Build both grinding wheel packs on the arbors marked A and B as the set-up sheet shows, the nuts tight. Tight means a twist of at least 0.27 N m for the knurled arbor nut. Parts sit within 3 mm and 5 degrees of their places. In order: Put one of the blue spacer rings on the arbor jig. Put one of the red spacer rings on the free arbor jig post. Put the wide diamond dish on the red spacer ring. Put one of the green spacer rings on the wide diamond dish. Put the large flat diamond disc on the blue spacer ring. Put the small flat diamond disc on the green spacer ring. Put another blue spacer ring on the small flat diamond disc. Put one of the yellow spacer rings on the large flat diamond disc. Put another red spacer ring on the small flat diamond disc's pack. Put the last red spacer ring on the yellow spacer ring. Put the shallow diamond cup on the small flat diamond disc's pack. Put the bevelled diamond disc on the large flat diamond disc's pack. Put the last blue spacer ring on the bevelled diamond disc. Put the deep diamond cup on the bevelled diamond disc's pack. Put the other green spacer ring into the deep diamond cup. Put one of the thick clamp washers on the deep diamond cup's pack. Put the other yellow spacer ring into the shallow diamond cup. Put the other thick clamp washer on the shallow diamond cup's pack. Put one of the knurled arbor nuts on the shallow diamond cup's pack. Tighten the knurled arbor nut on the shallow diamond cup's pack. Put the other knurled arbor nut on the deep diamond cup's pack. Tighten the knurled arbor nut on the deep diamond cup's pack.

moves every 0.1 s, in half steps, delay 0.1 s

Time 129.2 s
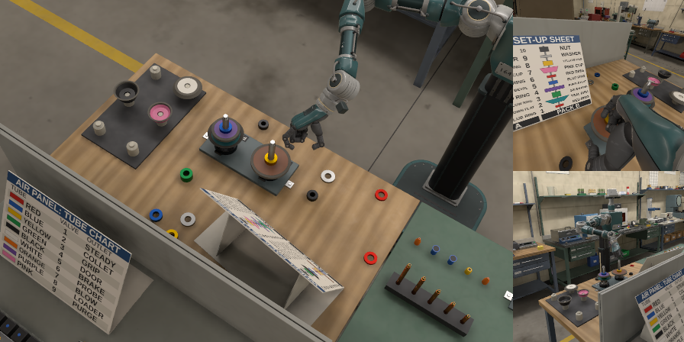C559 R547871497503586449400500493033t515514609i516580610m506544574r490540566l479539559e586810602

R603554481500464500500
R603552481500464500500
R605556483502464500500
R605556481500464500500
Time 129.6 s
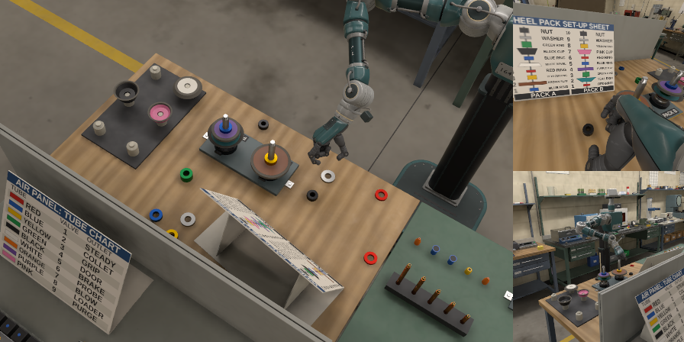C559 R567882493515586452405500469033t515514609i516580610m506544574r490540566l479539559e587812602

R605556481500464500500
R603554481500464500500
R603552481500464500500
R601552481500464502500
